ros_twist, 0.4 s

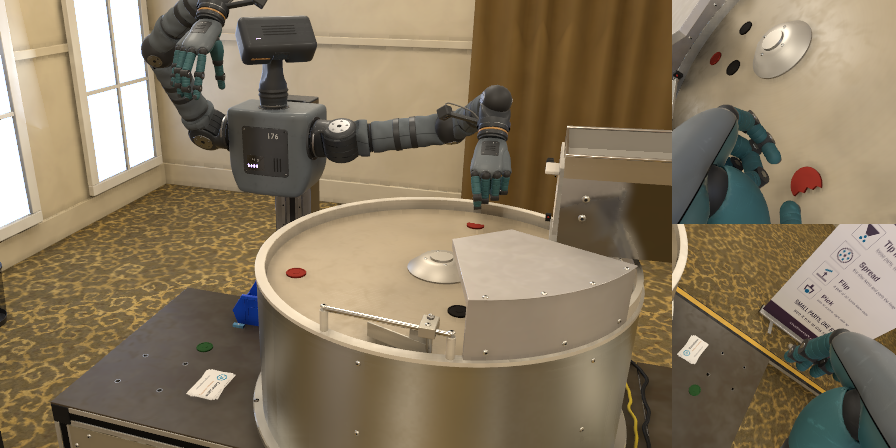R 383 6 1377, 0 0 -100, 100 0 0, 96, tips 15 -12 123, 21 106 124, 4 106 125, -13 107 122, -28 104 102. L 314 559 1160, -1 0 -100, -100 -8 1, 21, tips 16 -21 107, 17 -71 108, 6 -44 74, -10 -40 66, -21 -39 60. Camera 1571 684 1611, -88 -30 -37, -32 95 0

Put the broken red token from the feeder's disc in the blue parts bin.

right_twist: {linear: {x: -0.001, y: -0.001, z: 0.000}, angular: {x: 0.00, y: 0.00, z: 0.00}}
right_gripper: {position: 0.096}
right_thumb: {thumb_x: 0.000, thumb_y: 0.000, thumb_z: 0.000}
right_index: {index_x: 0.000, index_y: 0.000, index_z: 0.000}
right_middle: {middle_x: 0.000, middle_y: 0.000, middle_z: 0.000}
right_ring: {ring_x: 0.000, ring_y: 0.000, ring_z: 0.000}
right_little: {little_x: 0.000, little_y: 0.000, little_z: 0.000}
left_twist: {linear: {x: 0.002, y: 0.007, z: -0.016}, angular: {x: 0.00, y: 0.00, z: 0.01}}
left_gripper: {position: 0.021}
left_thumb: {thumb_x: 0.000, thumb_y: 0.000, thumb_z: 0.000}
left_index: {index_x: 0.001, index_y: -0.003, index_z: -0.001}
left_middle: {middle_x: 0.000, middle_y: 0.000, middle_z: 0.000}
left_ring: {ring_x: 0.000, ring_y: 0.000, ring_z: 0.000}
left_little: {little_x: 0.000, little_y: 0.000, little_z: 0.000}
